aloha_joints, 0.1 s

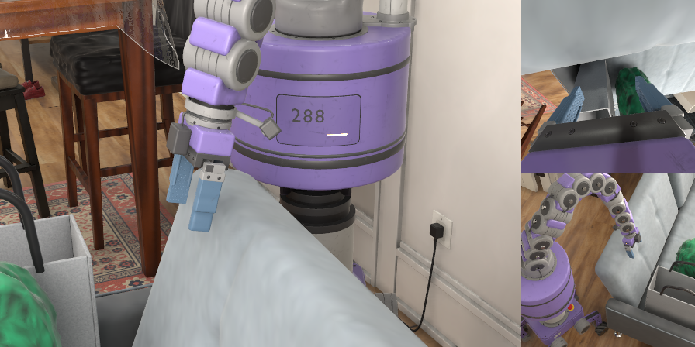R joints 22 15 -13 29 30 3 33, 489 -184 821, 13 -23 -96, 91 42 2, 94. Torso joints 69. Camera 1517 -29 1294, -92 -5 -38, -5 100 -1
[0.384, 0.258, -0.219, 0.509, 0.532, 0.053, 0.573, 1.00, 0.069]

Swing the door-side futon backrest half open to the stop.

[0.337, 0.257, -0.215, 0.522, 0.554, 0.044, 0.592, 1.00, 0.069]
